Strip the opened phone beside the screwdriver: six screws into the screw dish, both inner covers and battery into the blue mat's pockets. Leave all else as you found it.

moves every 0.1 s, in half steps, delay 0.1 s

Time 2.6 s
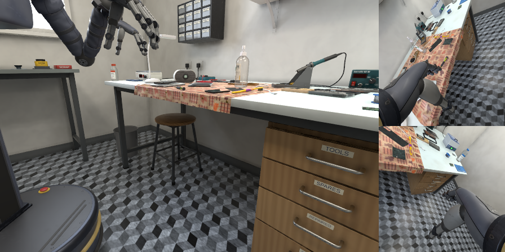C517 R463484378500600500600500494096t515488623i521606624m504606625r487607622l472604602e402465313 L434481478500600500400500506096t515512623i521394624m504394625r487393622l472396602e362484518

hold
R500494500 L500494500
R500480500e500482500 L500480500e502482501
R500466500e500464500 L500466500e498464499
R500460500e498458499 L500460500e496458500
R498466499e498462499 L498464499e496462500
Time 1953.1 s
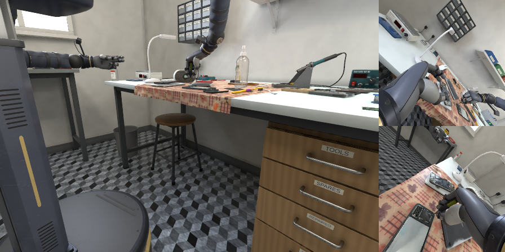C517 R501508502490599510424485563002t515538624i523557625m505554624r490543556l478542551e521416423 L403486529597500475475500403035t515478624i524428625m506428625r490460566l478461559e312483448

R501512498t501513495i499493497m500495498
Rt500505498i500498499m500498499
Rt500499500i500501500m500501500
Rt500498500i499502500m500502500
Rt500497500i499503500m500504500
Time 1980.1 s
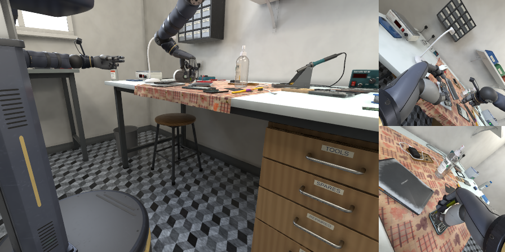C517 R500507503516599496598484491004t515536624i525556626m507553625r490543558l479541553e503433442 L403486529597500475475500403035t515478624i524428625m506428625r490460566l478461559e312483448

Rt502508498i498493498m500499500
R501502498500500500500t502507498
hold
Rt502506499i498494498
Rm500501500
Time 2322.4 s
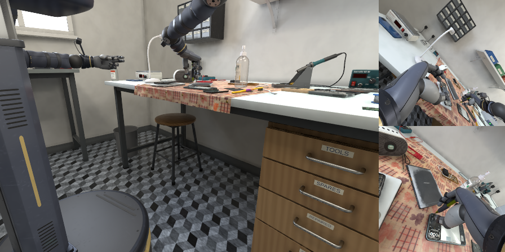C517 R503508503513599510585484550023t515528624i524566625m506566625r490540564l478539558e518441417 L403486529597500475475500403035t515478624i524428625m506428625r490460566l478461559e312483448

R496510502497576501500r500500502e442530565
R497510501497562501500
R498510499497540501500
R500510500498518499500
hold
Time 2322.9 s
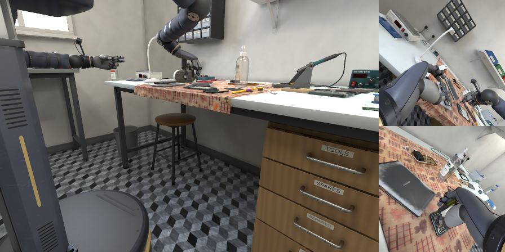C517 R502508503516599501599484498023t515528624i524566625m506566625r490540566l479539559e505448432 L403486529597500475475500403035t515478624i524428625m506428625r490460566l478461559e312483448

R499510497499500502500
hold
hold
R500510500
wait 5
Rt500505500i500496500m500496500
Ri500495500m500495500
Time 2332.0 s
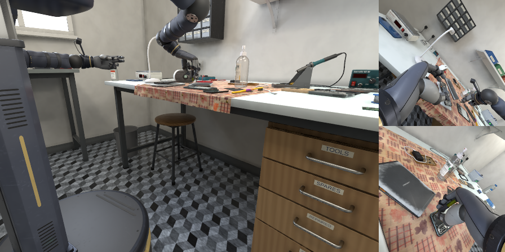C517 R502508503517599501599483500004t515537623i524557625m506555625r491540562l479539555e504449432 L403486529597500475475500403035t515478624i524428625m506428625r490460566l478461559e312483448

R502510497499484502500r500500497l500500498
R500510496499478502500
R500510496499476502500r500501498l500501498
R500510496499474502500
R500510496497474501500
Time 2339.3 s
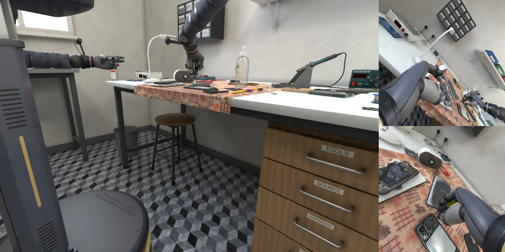C517 R503507502504599517530483594004t515537624i524556626m506555625r490543556l478542551e526434403 L403486529597500475475500403035t515478624i524428625m506428625r490460566l478461559e312483448

Rt501508497m500497498
R500504500t501509497m500496498
R500506500
Rt501511497i499493498
Rt501514495i498492497m500494497
Rt502515495i498491497m500493497
Rr500500499
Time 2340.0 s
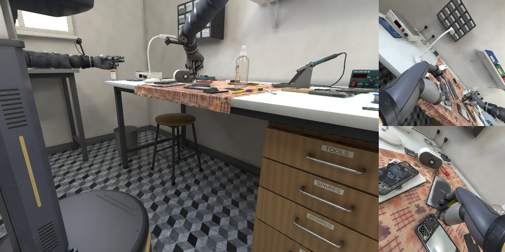C517 R503508503504599517530483594003t515537624i524555626m506555625r490543556l478542551e526434403 L403486529597500475475500403035t515478624i524428625m506428625r490460566l478461559e312483448

Rt502514495i498492497
Rt502513495i498493497m500494497
Rt501511497i498494498m500495498
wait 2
Rt501510497
Rt501508497i499495498m500496498
Rt501506498i499496498m500497498
Rt501505499i499496499m500498499r500500501l501499501
Rt501507498m500497499r500500502
R500502500t501511497i499493498m500495498r500500501
R500498500t501510497i499494498l500500499e501494503
Rt501508497i499495498m500496498r499501499e502492501
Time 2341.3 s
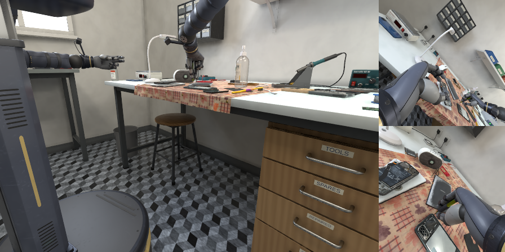C517 R503507503504599517530483594003t515537624i524556626m506555625r490543557l478541552e526434403 L403486529597500475475500403035t515478624i524428625m506428625r490460566l478461559e312483448

R500498500t501505499i499497499m500498499r500500499
Rt500503499r500499501l501500501
Rr500499502l501499502
R500504500m500498499r500499503l501499503
R500506500
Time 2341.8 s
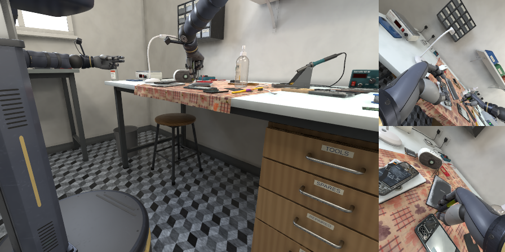C517 R503507503504599517530483594005t515536624i525556626m506555625r490542558l479541553e526433404 L403486529597500475475500403035t515478624i524428625m506428625r490460566l478461559e312483448

R500504500
hold
Rt501506498
Rt501507498
Ri499496498m500497499r500500499l500501499
Rt501508498r500501498
Ri498495498l500501498
Rt501510497m500496498r500501498
Rr500501498l500501498
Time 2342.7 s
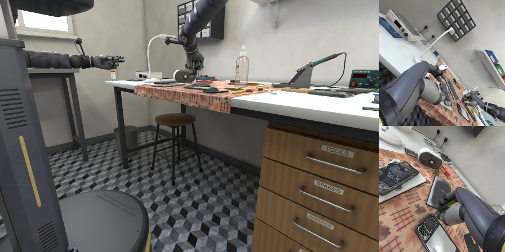C517 R503508503504599517530483594004t515536624i525556625m506555625r490542558l478541553e526433404 L403486529597500475475500403035t515478624i524428625m506428625r490460566l478461559e312483448

Rt501509497
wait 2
R500502500
R500498500
hold
Rt501506498i499495498m500497498
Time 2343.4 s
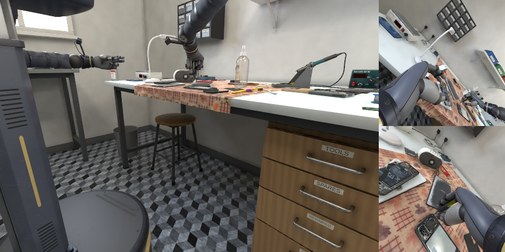C517 R503507503504599516530483594004t515537624i524556626m506555625r490543556l478542551e526433404 L403486529597500475475500403035t515478624i524428625m506428625r490460566l478461559e312483448

Rl500499501
Rm500497499
R500502500t500508498
R500506500t501510497i498494498m499496498l501500500
hold
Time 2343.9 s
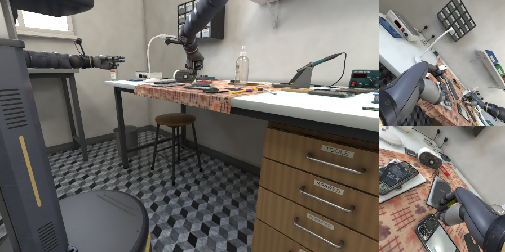C517 R503508503504599516530483594004t515536624i524556625m506555625r490543556l478541552e526433404 L403486529597500475475500403035t515478624i524428625m506428625r490460566l478461559e312483448

R501504498
Rt501511496m500496498l500501499
Rt501512496i499493498m500495498
Rt501513496
hold
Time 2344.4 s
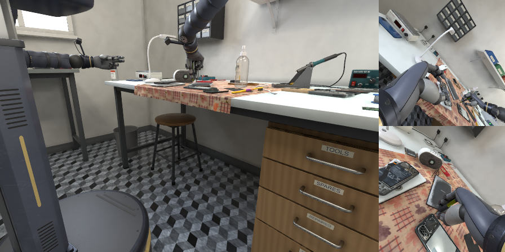C517 R503508503504599517530483594003t515537624i524556626m506554625r490543556l478542551e526433404 L403486529597500475475500403035t515478624i524428625m506428625r490460566l478461559e312483448

hold
Rt501510497i498495498m500496498r499500499
Rt500508497m500497498
Rt500507498i499496499m500498499
Rt500506498i499496499r500500501l501499501
Rt500508498m500497499
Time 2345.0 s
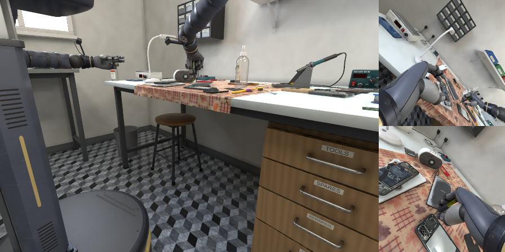C517 R503508503504599517530483594004t515537624i524556626m506555625r490543556l478542551e526433404 L403486529597500475475500403035t515478624i524428625m506428625r490460566l478461559e312483448

hold
Rt500507498
R501502498t500506498m501498499
R501498498t500505498i499497498r500499501l500500501
Rt500504499i499497499r500499502l500499502
R502498501m500498499r500499503
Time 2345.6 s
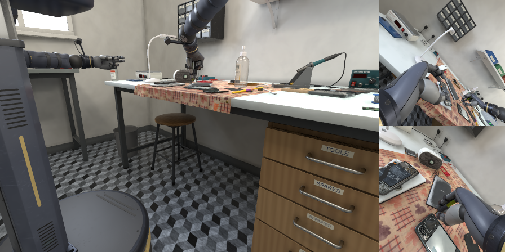C517 R503507502504599516530483594004t515536624i524556626m507555625r490542557l478541552e526433404 L403486529597500475475500403035t515478624i524428625m506428625r490460566l478461559e312483448

Rt500506498i499496499l501499502
Rr500500501l501500501
R500504500
R500506500t500505499i499497499
R498504499t501506499i499496499m500497499r500500499
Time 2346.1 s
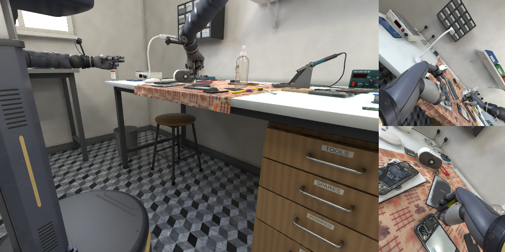C517 R503508503504599517530483594004t515536624i524556626m506555625r490542560l479540554e526433404 L403486529597500475475500403035t515478624i524428625m506428625r490460566l478461559e312483448

Rt501508498l500500499
Ri499495498m500496498r500500498l500501498
Rt501507498i499496498m500497498
Rt501505499i499497499m500497499
Ri499498499m500498499r500500501l500500501
Rt501505498i499497499
Rt501504498
Rt501503499i499497499r500499501l501499501
Rt501506499i499496499m499497499l501499501
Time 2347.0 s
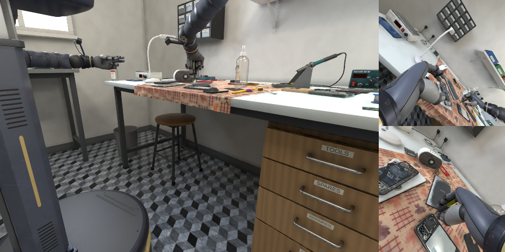C517 R503508503504599517530483594005t515536624i525556626m507555625r490542559l478541553e526433404 L403486529597500475475500403035t515478624i524428625m506428625r490460566l478461559e312483448

Rt501511497i498494498m499495498
Rt502514495i498493497m499494497r500501498l500501499
Rt501512496i498494498m500495498l500501498
Rt501509497i499495498m500496498r500501497
Rl500501498
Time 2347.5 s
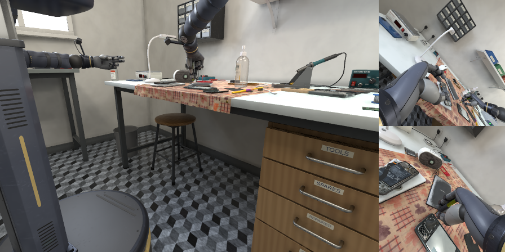C517 R503508503504599517530483594003t515537624i524556626m506555625r490542558l478541553e526433404 L403486529597500475475500403035t515478624i524428625m506428625r490460566l478461559e312483448

R500500500t501508497r500501498
R500498500
R500498500t501507498i498496499m500497499
hold
R500498500t501508497i498495498m500496498
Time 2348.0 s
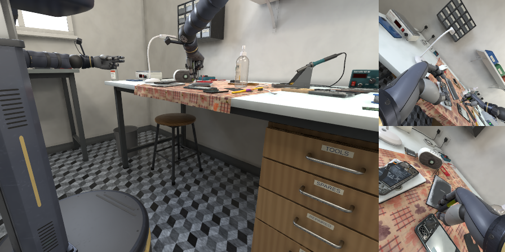C517 R503507503504599516530483594004t515537624i524556626m506555625r490543556l478542551e526433404 L403486529597500475475500403035t515478624i524428625m506428625r490460566l478461559e312483448

Rt501508498
R500502500t501507498i499495498m500497498
R500506500t501508498
R500506500t501509497
Rm500497499
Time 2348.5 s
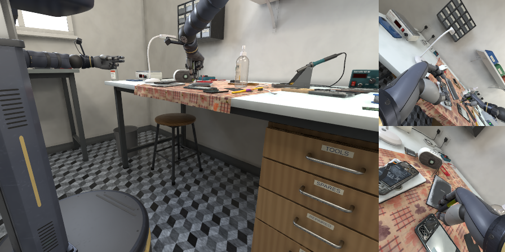C517 R503508503504599517530483594004t515536624i524556625m506554625r490543556l478542551e526434404 L403486529597500475475500403035t515478624i524428625m506428625r490460566l478461559e312483448

Rt501510497i499494498m500496498
Rt501512496i498493498m500495498
Rt501513496m500494498
hold
Rt501512496
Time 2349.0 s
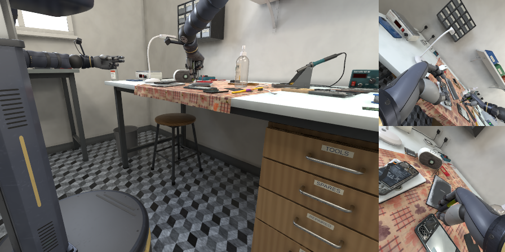C517 R503508503504599517530483594003t515537624i524556626m506554625r490543556l478542551e526434404 L403486529597500475475500403035t515478624i524428625m506428625r490460566l478461559e312483448

Rt501509497i499494498m500496498
Rt501507498i499495498m500498498
Rt501505499i499496499m500498499r500500501l501500501
Rt500505499i499497499r500499502l501499502
hold
Rm500498499
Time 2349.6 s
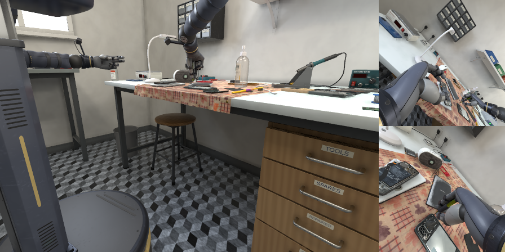C517 R503508503504599517530483594004t515536625i524556626m506554625r490542558l479541552e526434404 L403486529597500475475500403035t515478624i524428625m506428625r490460566l478461559e312483448

Rt500504499i499497499m500499499r500499501l500499501
Rt500503499i499498499r500499502l500499502
R500502500r500499503l500499503
R500498500
Rt501506498i499496499m500498499
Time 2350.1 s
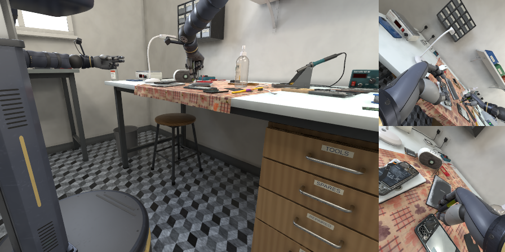C517 R503507503504599517530483594005t515536624i524556626m506555625r490541561l478540555e526434404 L403486529597500475475500403035t515478624i524428625m506428625r490460566l478461559e312483448

R500498500r499500499l500501499
Rt501507498i499495498m500497499r499501498
Rl501501498
R500504500r500501498
R500506500l500500498
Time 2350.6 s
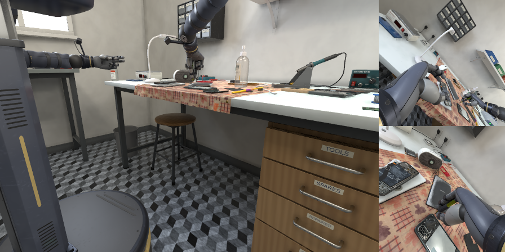C517 R503507503504599517530483594004t515536624i524556626m506555625r490542560l478541554e526433404 L403486529597500475475500403035t515478624i524428625m506428625r490460566l478461559e312483448

R500504500t501507498r500501498
Rt501508497m500496498l500501499
Rt501509497i499494498r500501498l500501499
Rt501510497m500495498
Rt501513496i498492498l500500499
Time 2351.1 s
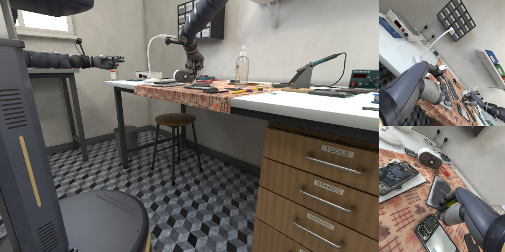C517 R503508503504599517530483594003t515537624i524556625m506554625r490543557l478542552e526434404 L403486529597500475475500403035t515478624i524428625m506428625r490460566l478461559e312483448

Rt501514495m500494497
Rt501512496i498493498r500500499
Rt501510497i498494498m500495498
Rt501508498i498495498m500496498
Rt501507498i499496498m500497498
Rt500506499m500498499r500500501
Rt500505499i499497499r500499502l501500501
Rl501499502
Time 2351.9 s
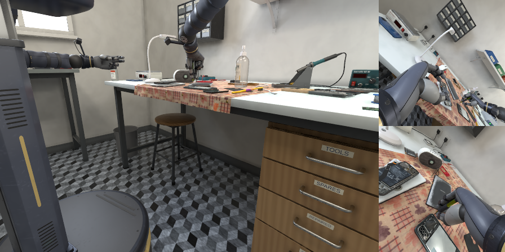C517 R503508503504599517530483594004t515536624i524556626m506554625r490543556l478541551e526434404 L403486529597500475475500403035t515478624i524428625m506428625r490460566l478461559e312483448

Rr500499502
Rt500503499i499497499m500498499r500500502l501499502
Rm500499499r500500502l501500502
R500502500t500502499r500499503l500500502
Rl500499502
R500500500t500505498m500498499
Rt501508498i499495499m500497499r500500499l501500500
Rt501509497i499494498m500496498r500501498l501501498
R500498500r500500497
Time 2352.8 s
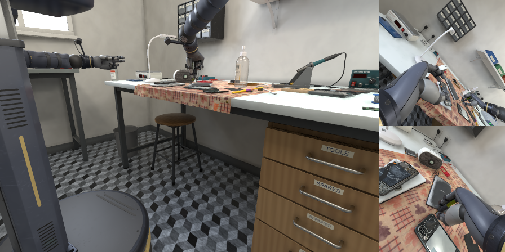C517 R503507503504599517530483594004t515536624i524556626m506555625r490541561l479540556e526434404 L403486529597500475475500403035t515478624i524428625m506428625r490460566l478461559e312483448

Rt501508498r500501497l500501498
Rt501507498i498496498l500501498
R500500500i498495498m500497499
Rt500507498
hold
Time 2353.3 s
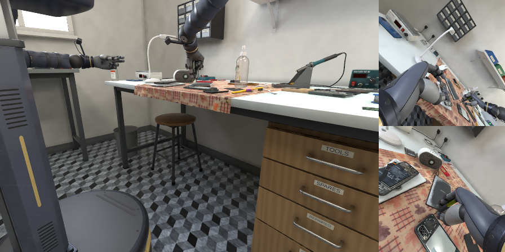C517 R503507503504599517530483594004t515536624i524556626m506555625r490542558l479541552e526434404 L403486529597500475475500403035t515478624i524428625m506428625r490460566l478461559e312483448

hold
hold
hold
Rt500506498i499495498
hold
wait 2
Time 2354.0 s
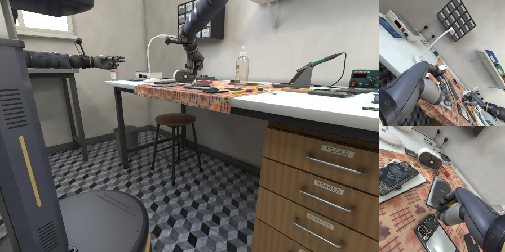C517 R503507503504599517530483594004t515536624i524556626m506555625r490542558l479541552e526434404 L403486529597500475475500403035t515478624i524428625m506428625r490460566l478461559e312483448

R500498500t501508498m500496498
R500496500r499501499
Rl500500499
hold
Rt500507498
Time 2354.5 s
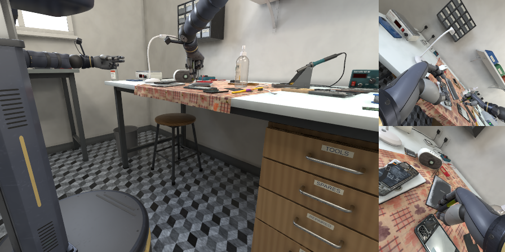C517 R503507503504599517530483594004t515537624i524556626m507555625r490543557l478541552e526433404 L403486529597500475475500403035t515478624i524428625m506428625r490460566l478461559e312483448

hold
R500498500500502500500t500506499m499497499l500500501
R500498500500516500500i499496499r500500501
R497500501500528500500t500506498r500499501e492514516
R497502501500532500500t500504498i499497499r500499501l501499501
R499500502500534500500r500499502l501499502
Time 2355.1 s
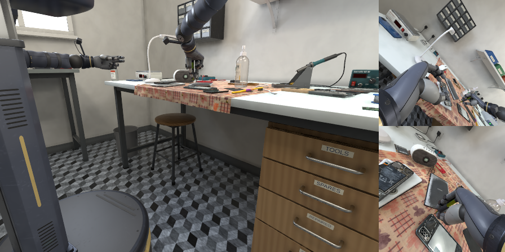C517 R503507503506599516543483589004t515537624i525556626m506555625r490542558l478541552e525435405 L403486529597500475475500403035t515478624i524428625m506428625r490460566l478461559e312483448

R499500502501536498500m501498499
R497500501500536500500
R499500502500534500500t500507498i499495499m500497498e485512531
R499500502498534499500t500508498m500496498r500501499l500501499
R499500502498534499500r500501498l500501498
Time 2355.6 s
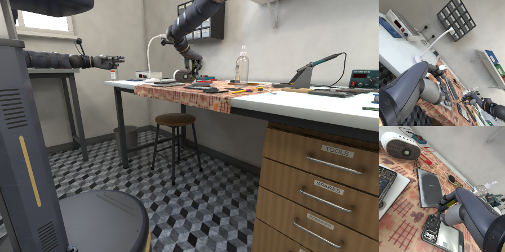C517 R503507503511599513570483570004t515536624i525556626m506554625r490542560l478540554e521440412 L403486529597500475475500403035t515478624i524428625m506428625r490460566l478461559e312483448

R499500502500534500500
R499500502501534498500t500506498i499496498m500497498
R501500503501534498500t500505499i499497499l501500500
R499500502500534500500t500504499m500498499r500499501l501499501e476510534
R499502502498534499500r500499502l501499502
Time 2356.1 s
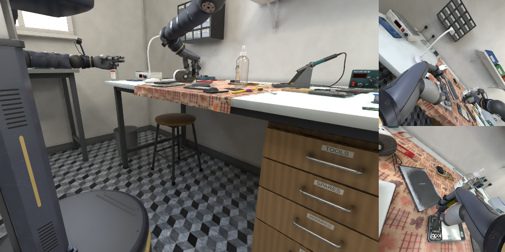C517 R503507503515598509589482543004t515536624i525556626m507555625r490542558l478541552e515445420 L403486529597500475475500403035t515478624i524428625m506428625r490460566l478461559e312483448

R501500503498534499500
R499500502500534500500
R499500502500534500500t500504499i499497499r500500501l500500501
R499500502500532500500t500503499i499498499r500500501l500500501
R499500502500520500500m500498499r500499502l500500502
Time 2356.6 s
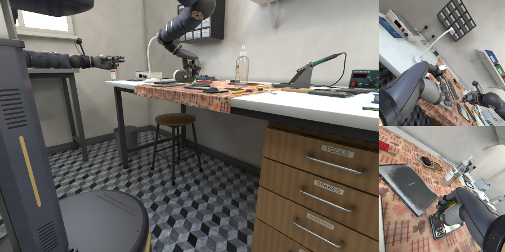C517 R503507504517598503598483512005t515536624i525556626m507555625r490541560l478540555e508448429 L403486529597500476476500403035t515478624i524428625m506428625r490460566l478461559e312483448

R500500500t500502499
Rt500504499i499497499
Rt500505499i499496499m500497499
Rt500507498m499496498r500501499l501500499
Ri499495498r500501498l501500498
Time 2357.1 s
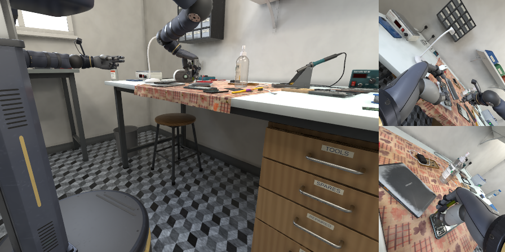C517 R503507504517598502598483506005t515536624i525556626m507555625r490541562l478540556e506449431 L403486529597500475475500403035t515478624i524428625m506428625r490460566l478461559e312483448

Rt500505499i499496499m500497499
Ri499497499m500498499
hold
hold
Rt501504499
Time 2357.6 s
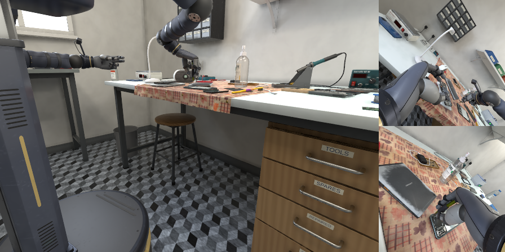C517 R503507504517598502598483506004t515536625i525556626m506555625r490541560l479540554e506449431 L403486529597500475475500403035t515478624i524428625m506428625r490460566l478461559e312483448

Rt501503499i499497499r500500501l500500501
R500498500m500498499
R500496500t500502499i499498499m500499499r500500502l500500502
R500496500
R500496500t500503499i499497499r500499502
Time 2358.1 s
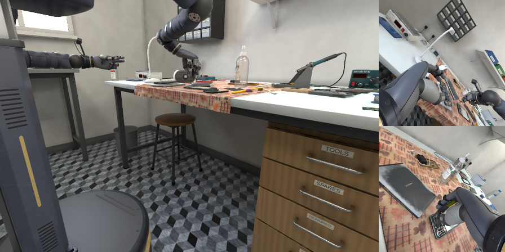C517 R503507504517598502598483507005t515535624i524557626m506555625r490541562l478540556e506449431 L403486529597500475475500403035t515478624i524428625m506428625r490460566l478461559e312483448

R500496500t500506499i499496499m500497499r500499500
R500494500t501509497i499494498m500496498r500500498l500500498
R500494500
R500494500t501507497i499495498r500500497l501501498e504490505
R501492498t501506499m500497499r500501497l501501498
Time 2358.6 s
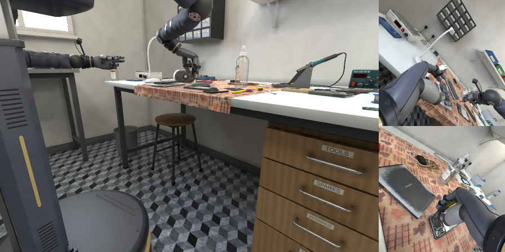C517 R503505504517598502598483506004t515536624i525556626m506554625r490541561l478540555e506448431 L403486529597500475475500403035t515478624i524428625m506428625r490460566l478461559e312483448

R500492500t501508498
R500494500t501510497i498494498m500496498l500500498
R500496500i498495498r500501498l500500498
Rt501507498
Rm500497498
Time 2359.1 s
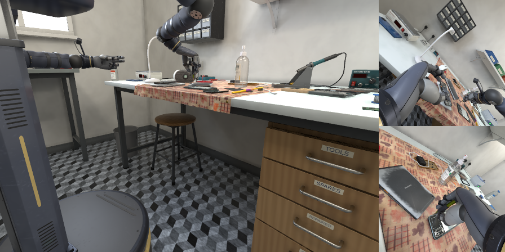C517 R503504504517598502598483506004t515537624i524556626m506554625r490542557l479541552e507447431 L403486529597500475475500403035t515478624i524428625m506428625r490460566l478461559e312483448

Rt500506498r499500500l500500501
Ri499495499m500497499
Rt500507498
Rt501509497m500496498
Rt501508498l500500499
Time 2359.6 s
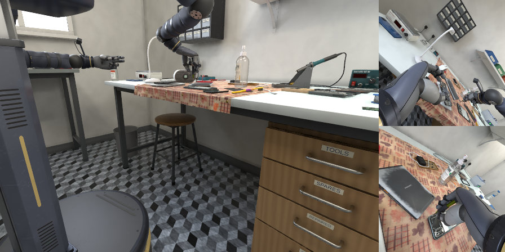C517 R503504504517598502598483506004t515536624i524556626m506555625r490542557l478541552e507447431 L403486529597500475475500403035t515478624i524428625m506428625r490460566l478461559e312483448

Rt501506498i499496498m500497498l501500500
Rr500500501
Rt500505499m499497499l501500501
Rt500507499
Rt501510497i499494498m500496498
Rt501509497m500496498r500501499l500500499
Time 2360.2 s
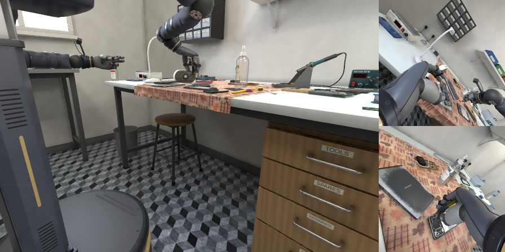C517 R503504504517598502598483506004t515536625i524556626m506555625r490542558l478541553e507447431 L403486529597500475475500403035t515478624i524428625m506428625r490460566l478461559e312483448

Rt501507498i499496499
Rt500505498m500497498r500500499
R500500496t500504499m500497499r500499501l501500501
R510500478
R521502456r500499502l501499502
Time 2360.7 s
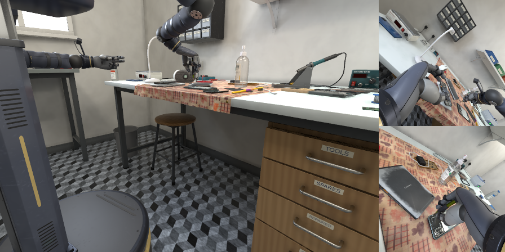C517 R503504503517598502598483507004t515536624i525556626m506555625r490542558l478541552e507447431 L403486529597500475475500403035t515478624i524428625m506428625r490460566l478461559e312483448

R526502445i499497499
R528500442m500498499r500500501
R528500442
R527500444r500500501l500500501
R527500444t500504499e528486449
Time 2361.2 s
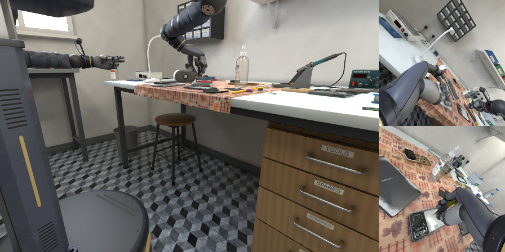C517 R510504488517598502598483507005t515536625i525556626m506555625r490541560l479540554e516447418 L403486529597500475475500403035t515478624i524428625m506428625r490460566l478461559e312483448

R526500441l500500501
R526500441r500500501
R528500442l501500501
R527498444i499498499
R527500444t500503499m500499499r500499501
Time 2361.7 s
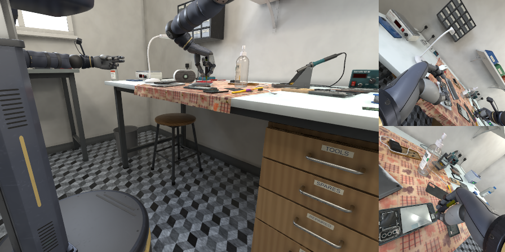C517 R518504472517598502598482506005t515536625i524556626m506555625r490541561l479540555e523444402 L403486529597500475475500403035t515478624i524428625m506428625r490460566l478461559e312483448

R527500444l500500501
R528500442t501505499i499496499m500498499e514478445
R526502445t501506499m500497499r500500499l500500499e512476448
R523504450t501508498i499495499m500496498r500501498
R512512470t500507498l500501498
